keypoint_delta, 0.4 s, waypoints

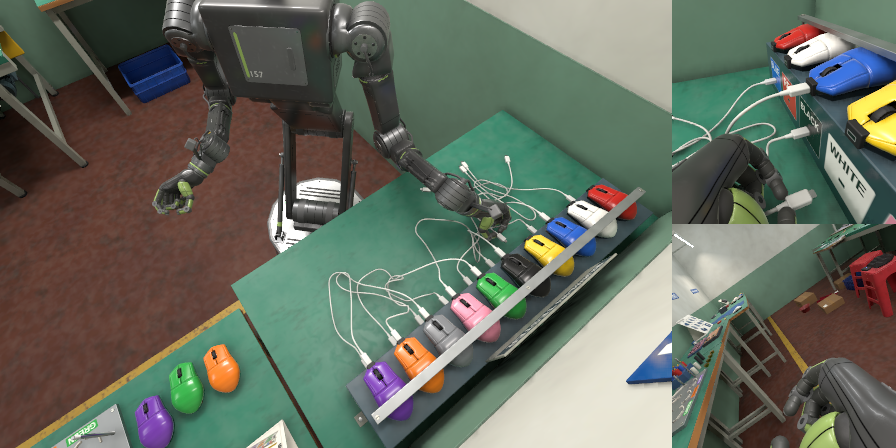R -487 749 451, 1 35 -94, -100 1 -1, 10, tips 17 29 107, 18 65 108, 6 43 74, -10 40 66, -22 39 59. L 399 823 406, 31 84 -43, -82 1 -57, 2, tips 18 -34 107, 18 -56 108, 6 -45 63, -10 -42 56, -22 -42 51. Base. Camera 855, -5 87 48, 100 5 0

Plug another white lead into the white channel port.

R500500501505499499496499499t500499499i500500500m500500500r500500500l500500500 L518502490499491486493492478t500493496i501506496m500501501r500500500l501501501 B500500500
